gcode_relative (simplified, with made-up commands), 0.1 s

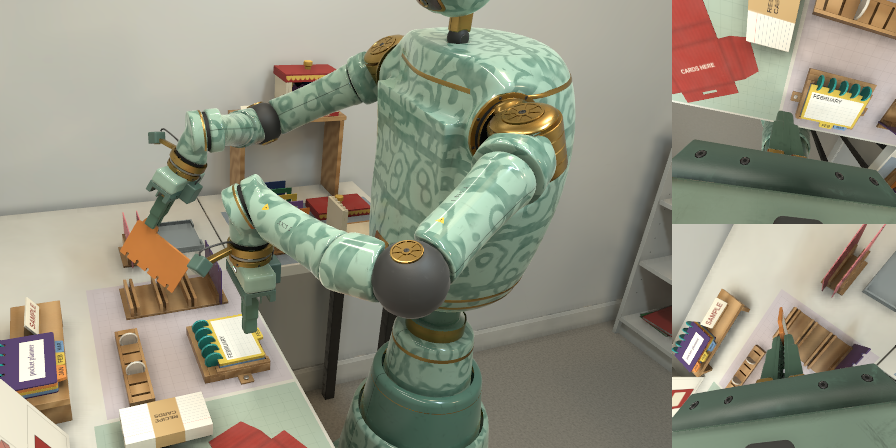R 554 -158 983, 45 -15 -88, -58 -80 -16, 4. L 437 149 938, 0 0 -100, 8 -100 0, 0. Base. Camera 628 980 1546, -33 -83 -44, -94 33 8

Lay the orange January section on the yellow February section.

T1 G91 G1 X-1.8 Y6.9 Z2.6 A-3.7 B-2.4 C4.7 S0.0
T2 G91 G1 X0.0 Y0.0 Z0.0 A0.0 B0.0 C0.0 S0.3
